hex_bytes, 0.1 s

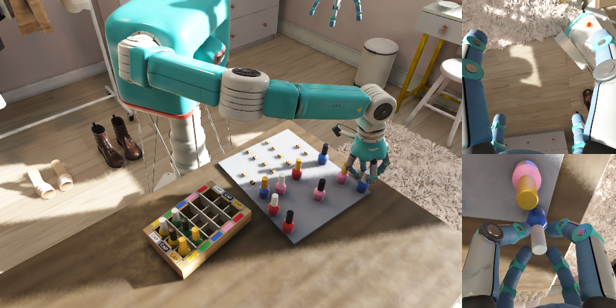R 341 621 582, 17 98 -5, 98 -17 1, 29, tips 0 -21 123, 21 0 123, 0 21 123, -20 0 123. L 322 390 1054, 0 100 0, -33 0 -94, 126, tips 0 73 123, 73 0 123, 0 -73 123, -73 0 123. Base. Camera 692, -1 68 73, 100 1 0

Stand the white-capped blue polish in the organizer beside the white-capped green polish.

800800800800800800D7B80081A8007DE8007FF8007D980081F800800800800800800800800000800800800800800800800800800800800800800800800
